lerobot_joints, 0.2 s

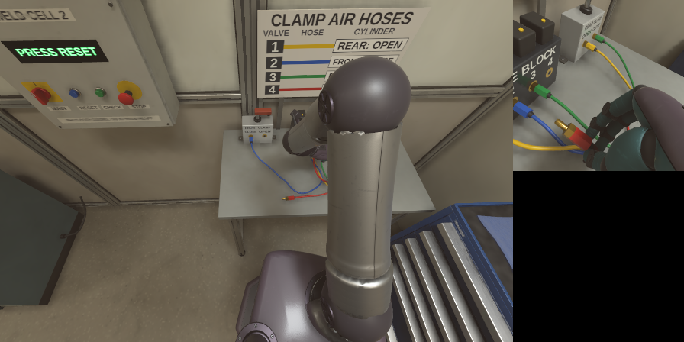R joints -28 37 -5 110 107 -39 -22, 550 83 104, 31 8 -95, 40 -91 5, 5, tips 15 34 125, 23 57 125, 5 51 126, -10 43 56, -22 42 51. Torso joints 740. Base. Camera 9 172 762, 52 13 -84, 25 -97 0
{"j1.pos": -27.9, "j2.pos": 37.2, "j3.pos": -4.7, "j4.pos": 110.4, "j5.pos": 107.4, "j6.pos": -39.4, "j7.pos": -21.9, "grip.pos": 5, "thumb_x.pos": 14.7, "thumb_y.pos": 34.1, "thumb_z.pos": 124.7, "index_x.pos": 23.5, "index_y.pos": 57.3, "index_z.pos": 125.5, "middle_x.pos": 5.5, "middle_y.pos": 50.9, "middle_z.pos": 126.4, "ring_x.pos": -10.0, "ring_y.pos": 42.9, "ring_z.pos": 56.0, "little_x.pos": -21.8, "little_y.pos": 41.6, "little_z.pos": 50.9, "t1.pos": 740.2, "forward.pos": 0.0, "left.pos": 0.0, "turn_left.pos": 0.0}

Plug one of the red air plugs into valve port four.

{"j1.pos": -18.1, "j2.pos": 41.0, "j3.pos": -4.7, "j4.pos": 103.2, "j5.pos": 112.7, "j6.pos": -37.4, "j7.pos": -32.7, "grip.pos": 0, "thumb_x.pos": 16.1, "thumb_y.pos": 43.2, "thumb_z.pos": 121.6, "index_x.pos": 22.8, "index_y.pos": 53.0, "index_z.pos": 123.9, "middle_x.pos": 5.8, "middle_y.pos": 45.1, "middle_z.pos": 123.2, "ring_x.pos": -10.1, "ring_y.pos": 42.5, "ring_z.pos": 56.0, "little_x.pos": -21.4, "little_y.pos": 41.5, "little_z.pos": 51.1, "t1.pos": 740.3, "forward.pos": 0.0, "left.pos": 0.0, "turn_left.pos": 0.0}
